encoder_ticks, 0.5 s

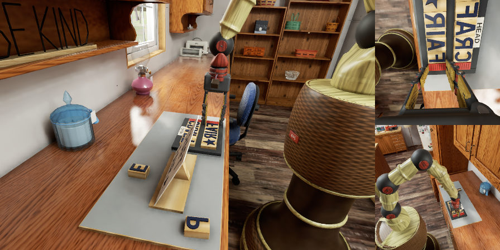R joints 10 19 37 102 0 21 94, 498 -84 47, 0 0 -100, 97 -23 0, 49. Torso joints 228. Camera 656 652 396, -7 -89 -45, -100 6 4
2164,2266,2471,3210,2044,2290,3114,49,228

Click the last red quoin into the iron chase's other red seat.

2164,2274,2473,3205,2049,2286,3110,38,228
